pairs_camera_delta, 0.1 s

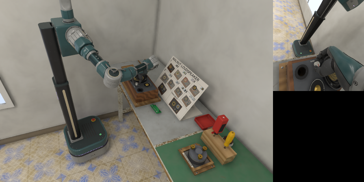R 1 -59 1320, -4 78 62, -93 -26 26, 13, tips 15 31 124, 24 58 126, 6 61 125, -11 43 56, -22 42 51. Base. Camera 898, 3 -79 -62

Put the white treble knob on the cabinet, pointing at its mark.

position x=+0 y=+4 z=+3 rotation rx=+0.1 ry=+0.1 rz=-0.1 grip=-13 thumb thumb_x=+1 thumb_y=+14 thumb_z=-4 index index_x=-1 index_y=-8 index_z=-3 middle middle_x=+0 middle_y=-7 middle_z=-3 ring ring_x=+0 ring_y=+0 ring_z=+0 little little_x=+1 little_y=+0 little_z=+0 | base forward=+0 left=+0 turn_left=+0.0
